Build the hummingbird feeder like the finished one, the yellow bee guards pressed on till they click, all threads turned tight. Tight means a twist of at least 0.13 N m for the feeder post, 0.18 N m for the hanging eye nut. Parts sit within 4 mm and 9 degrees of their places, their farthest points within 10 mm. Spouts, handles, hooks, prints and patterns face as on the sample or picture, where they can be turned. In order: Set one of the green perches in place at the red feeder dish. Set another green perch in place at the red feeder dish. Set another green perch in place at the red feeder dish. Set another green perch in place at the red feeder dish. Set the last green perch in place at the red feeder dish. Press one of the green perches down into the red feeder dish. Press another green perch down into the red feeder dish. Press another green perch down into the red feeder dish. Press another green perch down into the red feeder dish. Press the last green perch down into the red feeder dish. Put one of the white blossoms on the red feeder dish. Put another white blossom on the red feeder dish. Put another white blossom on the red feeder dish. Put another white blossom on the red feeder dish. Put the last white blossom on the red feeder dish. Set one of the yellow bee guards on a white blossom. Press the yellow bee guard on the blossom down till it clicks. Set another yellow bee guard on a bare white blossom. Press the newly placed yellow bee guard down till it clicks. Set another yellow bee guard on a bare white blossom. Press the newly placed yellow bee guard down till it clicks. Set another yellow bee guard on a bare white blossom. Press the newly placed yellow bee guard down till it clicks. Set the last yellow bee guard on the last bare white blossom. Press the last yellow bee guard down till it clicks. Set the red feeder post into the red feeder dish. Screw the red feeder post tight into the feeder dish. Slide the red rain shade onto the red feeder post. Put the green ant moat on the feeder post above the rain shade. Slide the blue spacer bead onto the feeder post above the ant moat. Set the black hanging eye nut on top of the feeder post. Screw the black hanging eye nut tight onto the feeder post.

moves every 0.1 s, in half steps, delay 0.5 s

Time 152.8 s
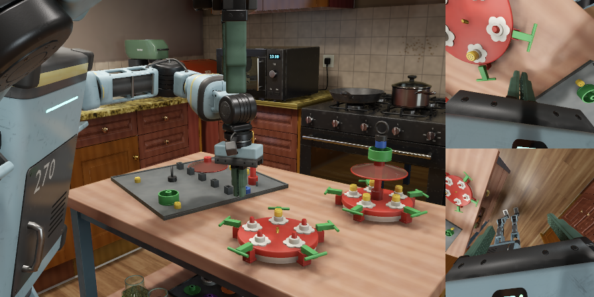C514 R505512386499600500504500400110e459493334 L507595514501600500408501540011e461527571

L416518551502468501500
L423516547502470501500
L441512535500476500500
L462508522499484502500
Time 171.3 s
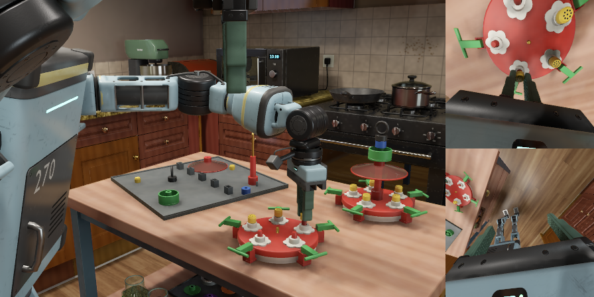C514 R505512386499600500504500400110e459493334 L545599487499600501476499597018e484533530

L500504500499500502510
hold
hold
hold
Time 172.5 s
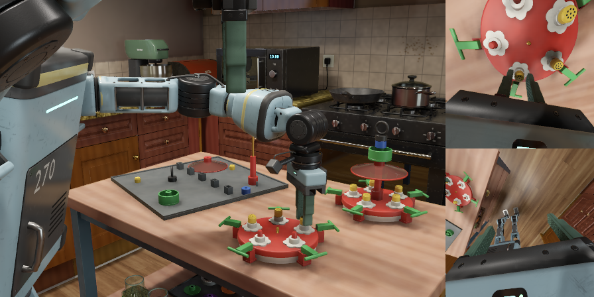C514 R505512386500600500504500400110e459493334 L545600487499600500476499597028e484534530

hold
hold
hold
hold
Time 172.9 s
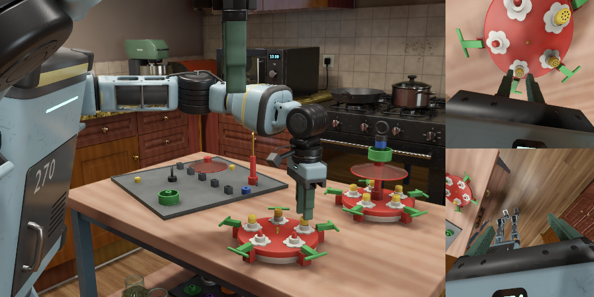C514 R505512386499600500504500400110e459492334 L545598487499600500476499597028e484532530

L500504500
L500508500
L500510500
L500508500
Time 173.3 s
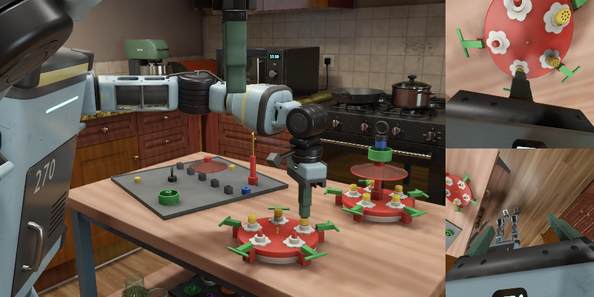C514 R505512386499600500504500400110e459493334 L545597487499600500476500597000e484532530

hold
hold
L500516500
L500524500
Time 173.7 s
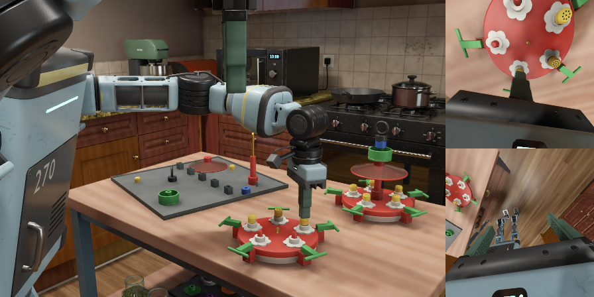C514 R505512386500600500504500400110e459492334 L545598487499600500476500597000e484533530

L500528500
L500532500
L500534500
hold
hold
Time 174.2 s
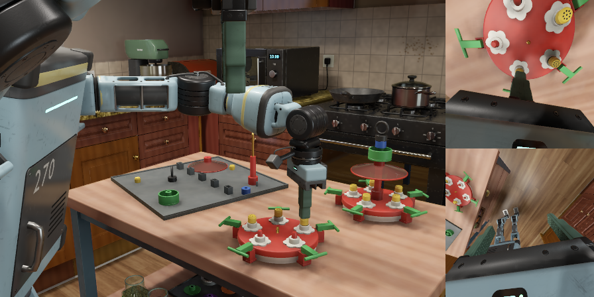C514 R505512386500600500504500400110e459492334 L545598487499600500476500597000e484533530

hold
L500526500
L500518500
L500510500
L500500500
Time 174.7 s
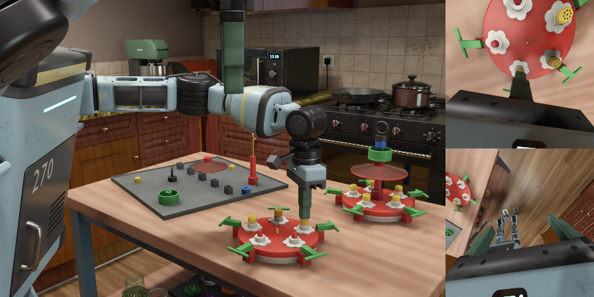C514 R505512386499600500504500400110e460493334 L545599487499600500476500597000e484533530

L499490502e499486502
L497476507
L492462529501502498500
L484458552500504500500
L479462578500506500500
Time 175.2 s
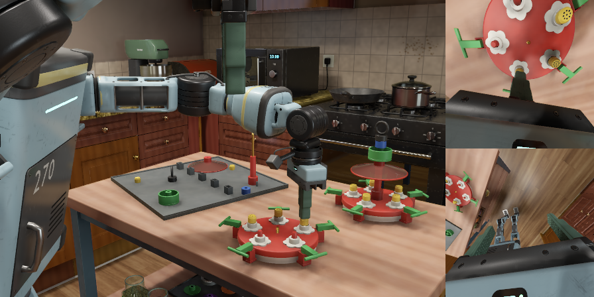C514 R505512386499600500504500400110e460493334 L545599487499600500476499597000e484533530

L475468592500506500500
L472472599499506502500e462480582
L472470599499508502500
L472470599500508500500
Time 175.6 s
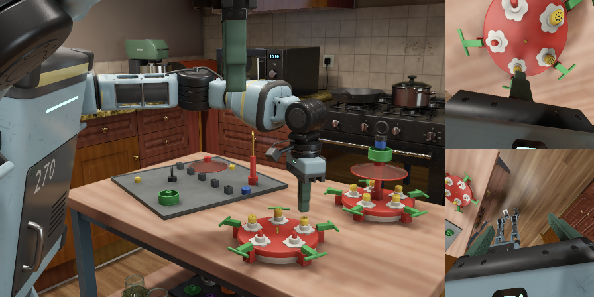C514 R505512386500600500504500400110e459492334 L544594489499600501477499597000e483530533

L471472601500508500500
L473472602499506502500
L473472600501506503533e452486553
L472470599502508501500e451484551
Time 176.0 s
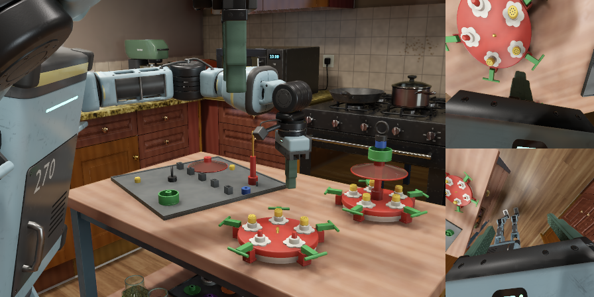C514 R505512386500600500504500400110e459492334 L539586508499600500481500598000e476525550

L472470599500508500500e450490548
L471472601500506500500e450496544
L473470600500506500500e453494536
L473470600502508501500
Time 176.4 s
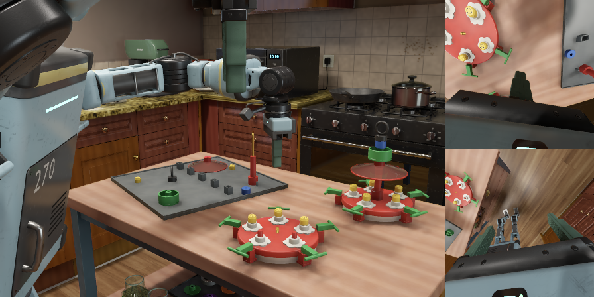C514 R505512386500600500504500400110e459492334 L533579529500600500487500599000e465523566

L473474600502508501500
L472476599500506500500
L472484599500506500500
L473508595502506501500
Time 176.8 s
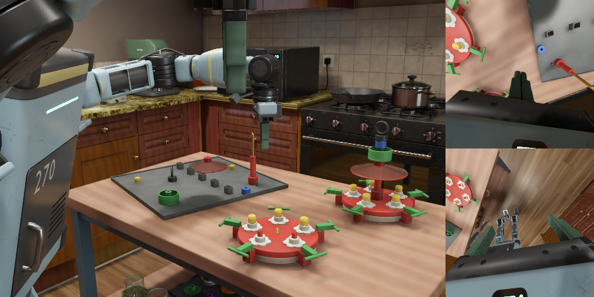C514 R505512386500600500504500400110e459493334 L526573551499600500492500600007e454521576

L475532592502506501500
L477552586500506500500e478514514
L478564580500506500500
L477572577502506501500
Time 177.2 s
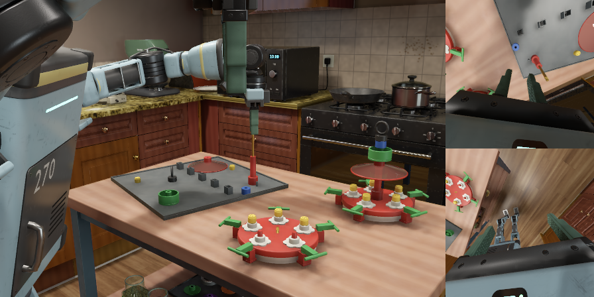C514 R505512386499600500504500400110e459492334 L520567572499600499497501600033e445520583

L477574577502506501500
L479572578500506500500
L479570578500506500500
L480570574501506498500
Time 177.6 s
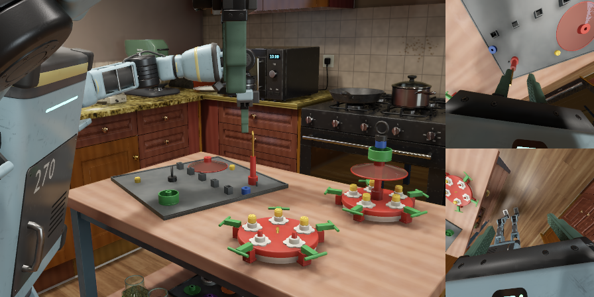C514 R505512386500600500504500400110e459492334 L515572592499600499502501600033e439523586

L481566568503504499500
L485550550502502501500
L491532531500502500500
L499514513
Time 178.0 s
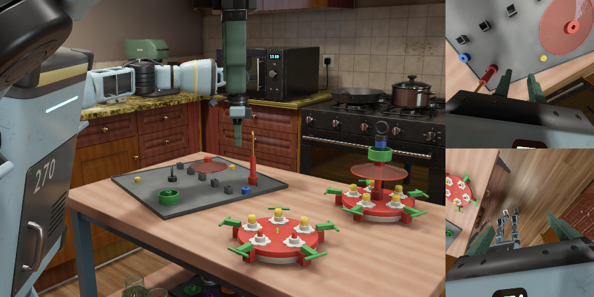C514 R505512386500600500504500400110e459492334 L509588608499600499507501600033e437528588

hold
L500500500
hold
hold
